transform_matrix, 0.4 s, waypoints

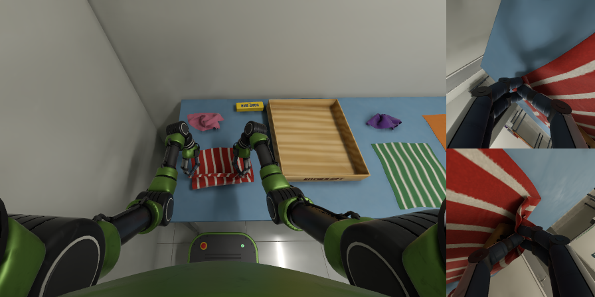R 451 -87 50, -67 0 -74, -49 -75 45, 0, tips 0 -6 142, 12 5 144, -12 5 144. L 448 158 50, -67 6 -74, 50 -71 -50, 0, tips 0 3 141, 12 -6 145, -12 -2 143. Base. Head 0 60. Camera 100 0 909, 49 0 -87, 0 -100 0
right matrix: 0.554 -0.495 -0.669 0.451 -0.666 -0.746 -0.001 -0.087 -0.499 0.447 -0.743 0.050; gripper: 0.000; thumb: 0.000 -0.006 0.142; index: 0.012 0.005 0.144; middle: -0.012 0.005 0.144
left matrix: 0.553 0.496 -0.670 0.448 0.705 -0.707 0.058 0.158 -0.445 -0.504 -0.740 0.050; gripper: 0.000; thumb: 0.000 0.003 0.141; index: 0.012 -0.006 0.145; middle: -0.012 -0.002 0.143
base: 0.000 0.000 0.000
head: -0.001 1.052

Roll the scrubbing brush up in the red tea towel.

right matrix: 0.517 -0.454 -0.725 0.458 -0.667 -0.745 -0.009 -0.091 -0.536 0.488 -0.688 0.038; gripper: 0.001; thumb: 0.000 0.012 0.132; index: 0.012 -0.008 0.137; middle: -0.012 -0.009 0.137
left matrix: 0.512 0.450 -0.732 0.452 0.710 -0.701 0.066 0.158 -0.483 -0.553 -0.678 0.038; thumb: 0.000 -0.013 0.131; index: 0.012 0.010 0.137; middle: -0.012 0.009 0.137
base: 0.000 0.001 0.000
head: -0.002 1.051
